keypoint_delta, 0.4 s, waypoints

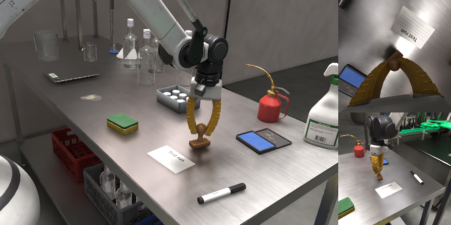R 117 470 863, -1 100 0, -99 -1 13, 22. Camera 522, 2 43 90, 100 -4 0

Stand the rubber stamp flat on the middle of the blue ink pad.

R509467501477500500524501501
